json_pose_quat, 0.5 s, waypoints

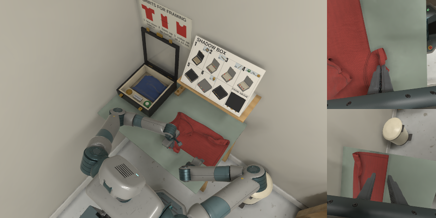R 465 -103 100, 57 -2 -82, -82 3 -57, 38. L 481 133 14, 0 1 -100, -100 3 0, 3. Base. Camera 61 -284 1565, 35 36 -87, 61 -79 -9
{"right": {"position": [0.465, -0.103, 0.100], "rotation": [0.206, -0.664, 0.686, -0.215], "gripper": 0.038}, "left": {"position": [0.481, 0.133, 0.014], "rotation": [0.001, -0.695, 0.719, 0.004], "gripper": 0.003}, "base": [0.000, 0.000, 0.000]}

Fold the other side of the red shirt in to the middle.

{"right": {"position": [0.466, -0.103, 0.100]}, "left": {"position": [0.485, 0.133, 0.012], "rotation": [0.003, -0.695, 0.719, 0.002], "gripper": 0.001}}
